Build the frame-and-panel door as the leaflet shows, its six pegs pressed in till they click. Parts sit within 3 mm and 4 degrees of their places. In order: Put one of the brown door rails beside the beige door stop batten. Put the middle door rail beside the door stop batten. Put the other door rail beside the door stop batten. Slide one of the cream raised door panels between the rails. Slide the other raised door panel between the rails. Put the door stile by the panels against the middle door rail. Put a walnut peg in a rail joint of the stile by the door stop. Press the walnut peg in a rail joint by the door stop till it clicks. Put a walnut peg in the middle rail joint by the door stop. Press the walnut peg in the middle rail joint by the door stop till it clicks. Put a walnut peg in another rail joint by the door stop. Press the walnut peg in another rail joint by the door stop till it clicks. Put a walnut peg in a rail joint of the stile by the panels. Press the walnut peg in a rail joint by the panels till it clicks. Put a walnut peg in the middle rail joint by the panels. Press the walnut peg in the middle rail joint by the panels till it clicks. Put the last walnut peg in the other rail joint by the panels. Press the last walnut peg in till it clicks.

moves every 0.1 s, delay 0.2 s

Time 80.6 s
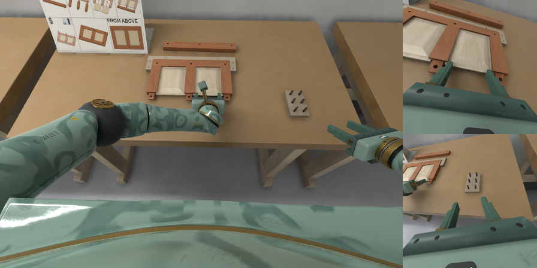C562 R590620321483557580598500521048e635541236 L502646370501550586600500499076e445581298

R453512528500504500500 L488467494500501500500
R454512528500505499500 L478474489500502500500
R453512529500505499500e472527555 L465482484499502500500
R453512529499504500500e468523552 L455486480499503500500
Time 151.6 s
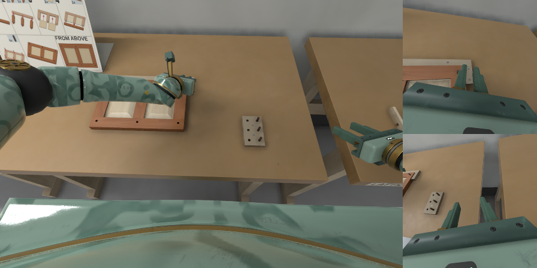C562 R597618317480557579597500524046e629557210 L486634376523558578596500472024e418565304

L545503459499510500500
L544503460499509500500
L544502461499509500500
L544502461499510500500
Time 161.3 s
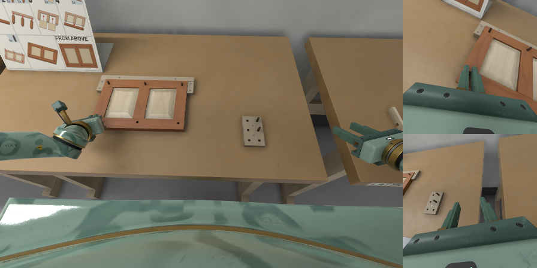C562 R597618317480558579597500524046e629557210 L400645342480562576597500526017e371560269

L500498500
L500494500
L500490499
L500489498
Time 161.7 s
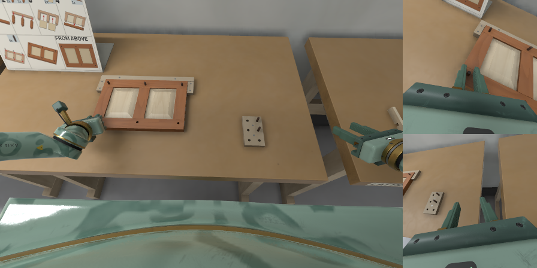C562 R597618317480558579597500524046e629557210 L400644342480562576597500525017e370560269

L500491498
hold
L500498500
hold
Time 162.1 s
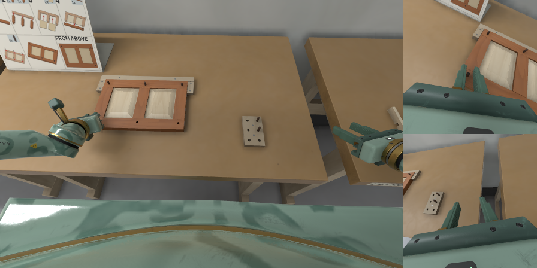C562 R597618317480557579597500524046e629557210 L400641341480562576597500525017e369558267

L500499500500500500483
hold
hold
hold
L500502499
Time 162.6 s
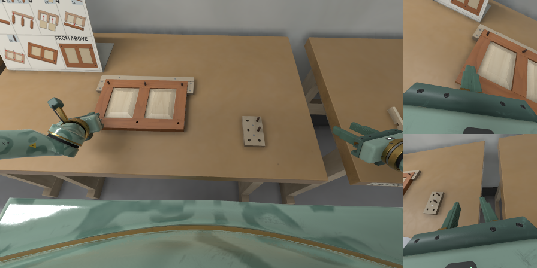C562 R597618317480557579597500524046e629557210 L400641341480562576597500525000e369558267

L500505499
L500508499
L500510499e504504506
L501512497
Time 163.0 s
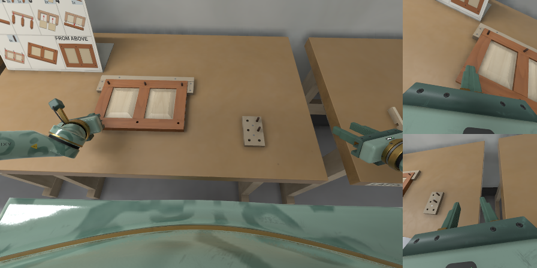C562 R597618317480557579597500524046e629557210 L400642341480561576597500525000e369559268

L500514496
L499515496
L498515497
L498510498
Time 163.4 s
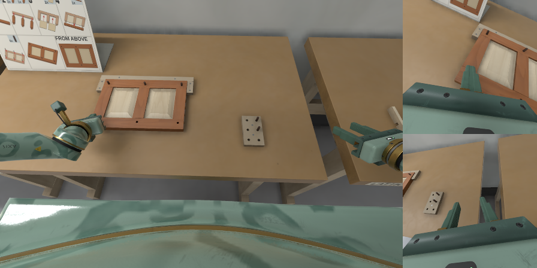C562 R597618317480557579597500524046e628557211 L400643342480559578597500525000e369559269

L497500499
L497495501
hold
L501497500
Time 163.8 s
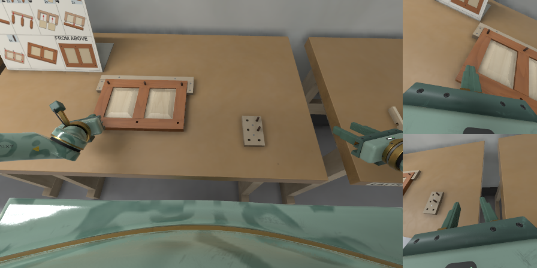C562 R597618317480558579597500524046e629557210 L400642341480561577597500525000e369558268

hold
hold
L503488500
L508478499500501500500
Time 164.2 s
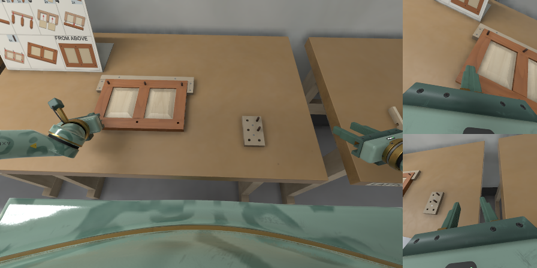C562 R597618317480557579597500524046e629557210 L400641341480562576597500526000e369557268

L519478498500503500500
L530487498500506500524
L544494498500509500500
L554499497500510500500e516511522
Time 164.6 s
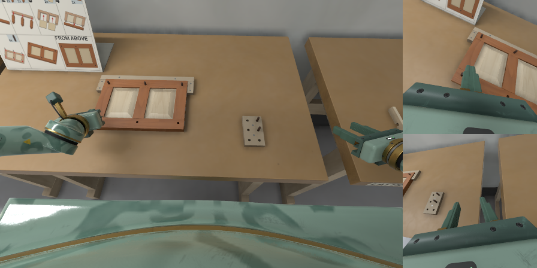C562 R597618317480557579597500524046e629557210 L408634341483562577598500521000e368555268

L559501496500511500500
L560501496500511500500
L559502496500511500500
L559502496500511500500
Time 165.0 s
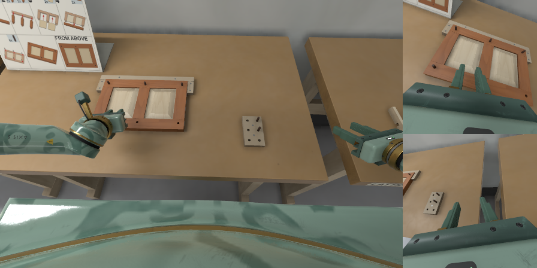C562 R597618317480558579597500524046e629557210 L431634339495562578600500506024e376561277

L559502496500512500500e529514524
L559501496500512500500e531512524
L559501496500511500500e533513522
L560501495500511499500e535513520
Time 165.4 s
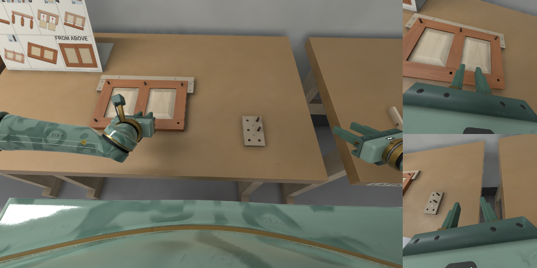C562 R597618317480558579597500524046e629557210 L456635338508562578599501490024e388568287

L559501495500511499500
L559501496500512500500
L559501496499512500500
L560501496499511500500
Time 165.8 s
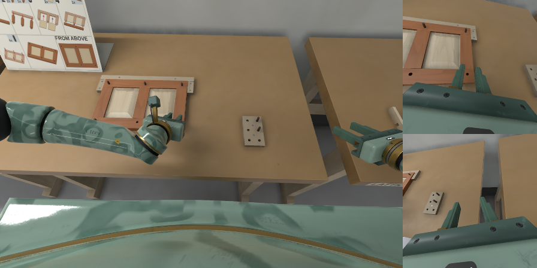C562 R597618317480558579597500524046e629557210 L480636336520562576597500474024e403573295

L559501495500511500500e543503514
L558501495500511500500
L558501495500512499500
L558501495500512499500
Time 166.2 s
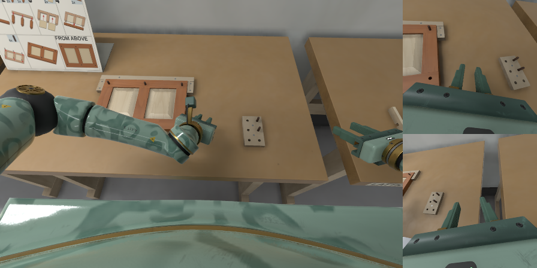C562 R597618317480558579597500524046e629557210 L505636335532562572591501459024e421575300

L558501495500511500500
L559501495499511500500
L559501495499512500500
L555500496500511500500
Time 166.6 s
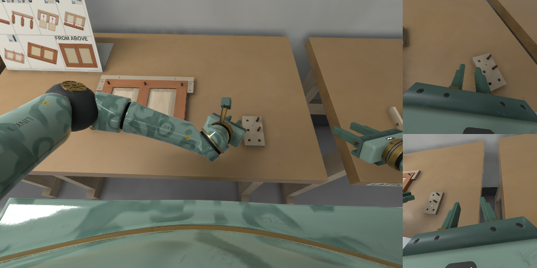C562 R597618317480558579597500524046e629557210 L530637333543563565583500445024e440575302

L538500497500508500500
L519500498
L505500499
L501500499500501499500
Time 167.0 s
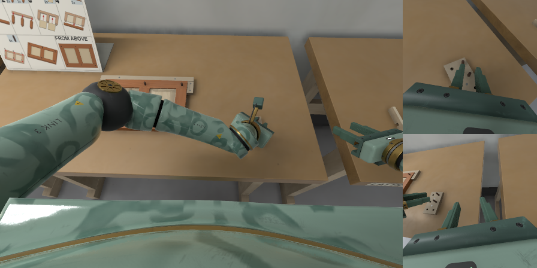C562 R597618317480557579597500524046e629557210 L547637332550563560577501436024e453573301

hold
L499500500500500500500
L499500500
hold
hold
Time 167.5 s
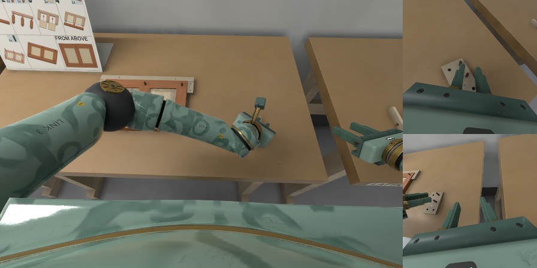C562 R597618317480557579597500524046e629557210 L547637332550563560576500435024e454573301

hold
hold
L499500500
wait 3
L502508502
L504516504
L503518503
L501515501
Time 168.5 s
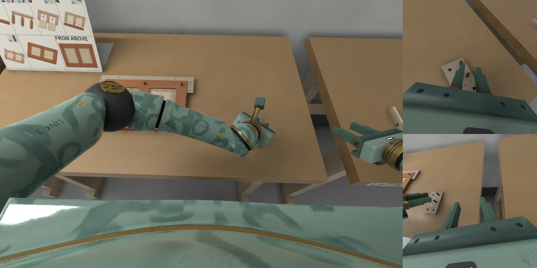C562 R597618317480558579597500524046e629557210 L548640333550563560576500435024e455575299

L500509500
hold
hold
L500500499500500500476
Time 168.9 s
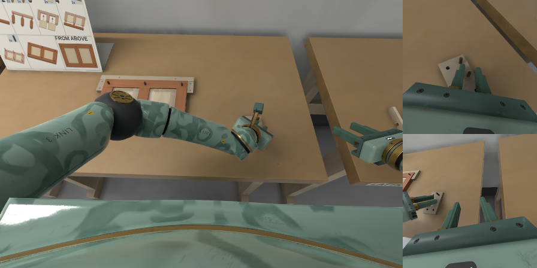C562 R597618317480557579597500524046e629557210 L548645333550563560576500435024e457577298

hold
hold
L500499500
hold
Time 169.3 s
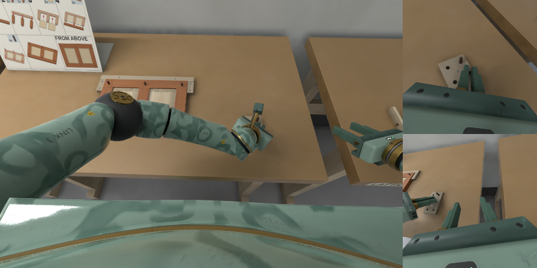C562 R597618317480557579597500524046e629557210 L548645333550563560576500435007e457577298

hold
L500490500e498492506
L499481500e496488509
L498476500e493486510
L495477500500499500500e491488509
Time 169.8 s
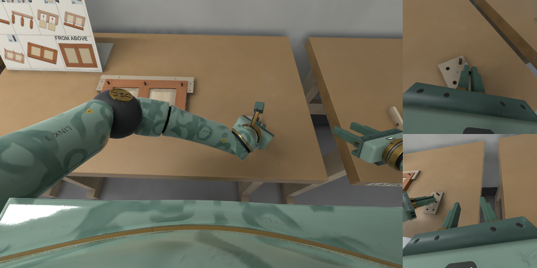C562 R597618317480558579597500524046e629557210 L548641333550563560576500435007e456574300

L482482499500497500500
L468488499500494500500
L455495499500492500500
L448500499500491500500
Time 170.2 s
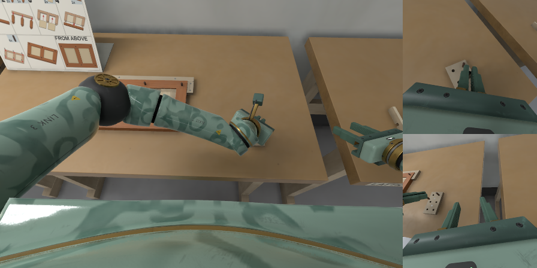C562 R597618317480557579597500524046e629557210 L541633333548563562579500439007e448571303

L446502499500490500500
L445502498500490500500
L445502498500490500500
L445503498500490500500
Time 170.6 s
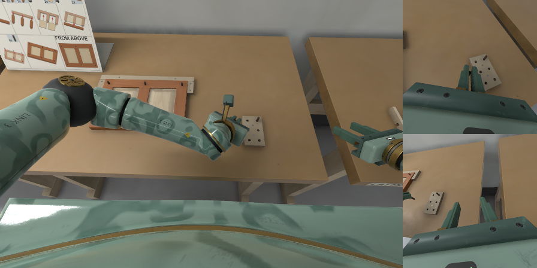C562 R597618317480557579597500524046e629557210 L520633332539563567586500450007e431574303

L445503499500490500500e460501490
L444503499500489500500e460498489
L445502498500490500500
L445502498500490500500
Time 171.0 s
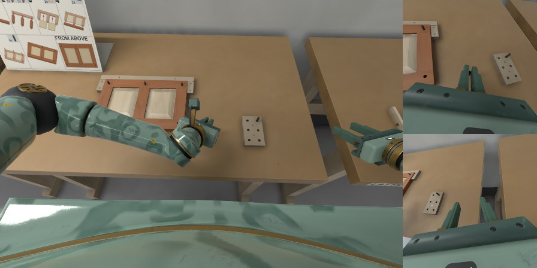C562 R597618317480557579597500524046e629557210 L497634332530563572593499462007e414574299

L445503498500490501500
L445503499500490501500
L445502498500490500500
L445502498500490500500e466488481
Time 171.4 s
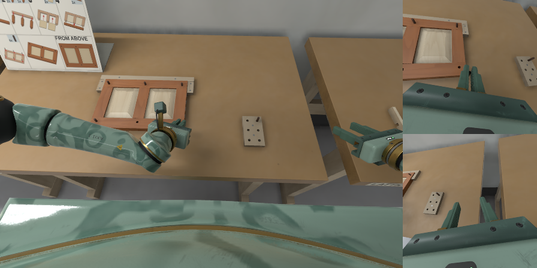C562 R597618317480557579597500524046e629557210 L474635331519563575597500476007e397573291

L446502498500490500500
L446501499500490500500
L445502498500490500500
L449502498501491501500
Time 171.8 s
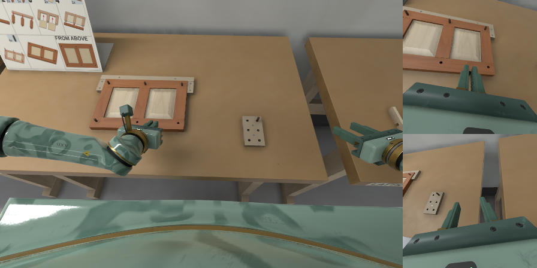C562 R597618317480557579597500524046e629557210 L452636330509563577599499489007e383567282

L468501498500494501500
L488500500500497500500
hold
hold
